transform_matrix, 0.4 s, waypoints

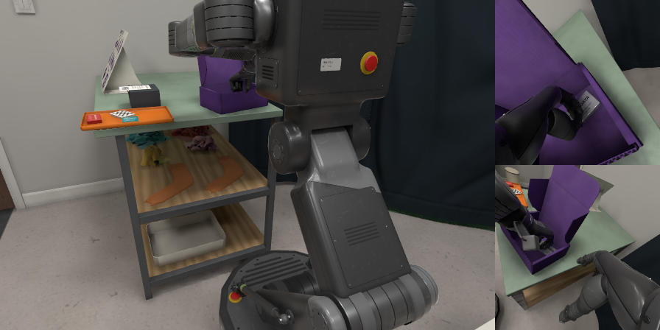R 555 -212 974, -14 15 -98, 76 65 0, 96, tips 15 -12 123, 24 104 125, 6 107 125, -10 40 66, -21 39 59. L 547 -15 845, 0 0 -100, -96 -28 0, 0, tips 17 -47 116, 22 -57 122, 5 -56 118, -10 -43 56, -22 -41 51. Base. Camera -611 444 1148, 83 -35 -44, -38 -93 2
right matrix: -0.640 0.757 -0.137 0.555 0.741 0.654 0.155 -0.212 0.207 -0.002 -0.978 0.974; gripper: 0.096; thumb: 0.015 -0.012 0.123; index: 0.024 0.104 0.125; middle: 0.006 0.107 0.125; ring: -0.010 0.040 0.066; little: -0.021 0.039 0.059
left matrix: 0.275 -0.961 0.000 0.547 -0.961 -0.275 0.005 -0.015 -0.005 -0.002 -1.000 0.845; gripper: 0.000; thumb: 0.017 -0.047 0.116; index: 0.022 -0.057 0.122; middle: 0.005 -0.056 0.118; ring: -0.010 -0.043 0.056; little: -0.022 -0.041 0.051
base: 0.000 0.000 0.000

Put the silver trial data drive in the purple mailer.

right matrix: -0.639 0.757 -0.137 0.555 0.741 0.654 0.155 -0.212 0.207 -0.002 -0.978 0.974; thumb: 0.015 -0.011 0.123; index: 0.024 0.106 0.124; ring: -0.010 0.040 0.065
left matrix: 0.277 -0.961 -0.001 0.547 -0.961 -0.277 0.004 -0.015 -0.004 -0.001 -1.000 0.835; thumb: 0.019 -0.059 0.113; index: 0.021 -0.044 0.119; middle: 0.006 -0.047 0.119; ring: -0.011 -0.043 0.056; little: -0.021 -0.041 0.051
